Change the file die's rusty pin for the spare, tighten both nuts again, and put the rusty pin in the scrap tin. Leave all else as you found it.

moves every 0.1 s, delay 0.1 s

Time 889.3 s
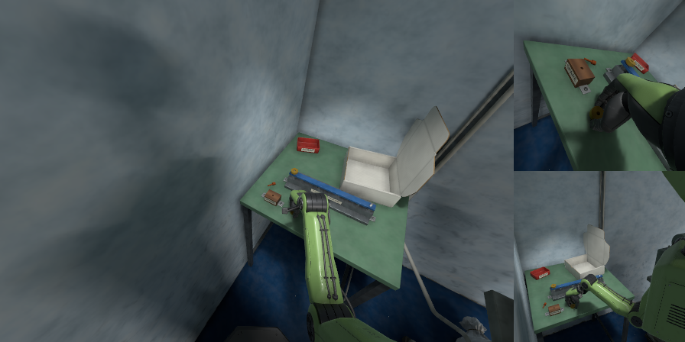C545 R533668358500600500498500600026t515524625i521566626m504564626r488560622e536637263 E501545

Rt501522494i500488497m500496498
Rm500495498
R500496500t502519495i499487496m500494498
R500492499i499486496
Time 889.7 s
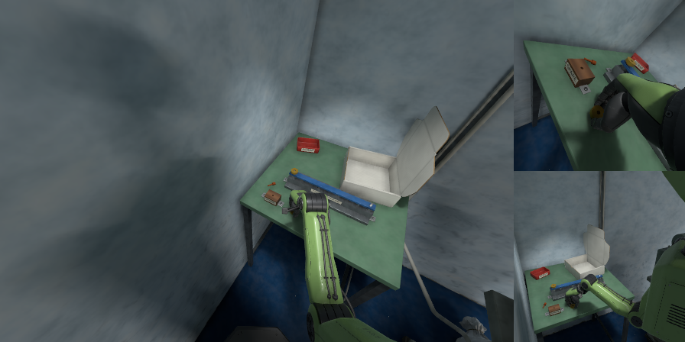C545 R533668358500600500498500600023t514527624i522566626m504565625r488558622e536637263 E501545

R501489498505503502500t503519494
R503488497510507504500t503520494i499485496
R505483496512509506500t503522493i499485495m500494497
R507478496513509506500t503524492i499483494m500493497
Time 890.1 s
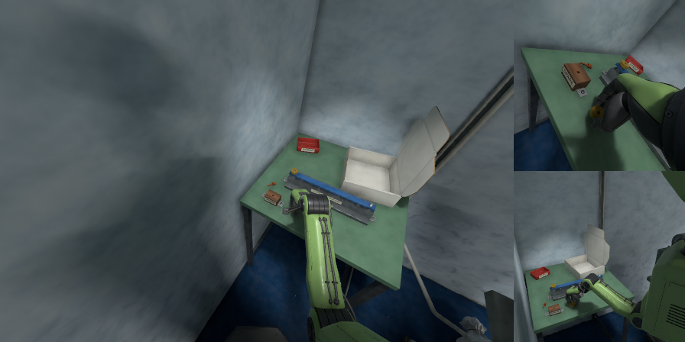C545 R534664357497600507503493600023t515527624i522566626m504565625r488558622e537638260 E501545

R509472496513508505500t503525492i499482494
R512469496513508505500
R518467496513508503500
R525470495513507501500t504525491
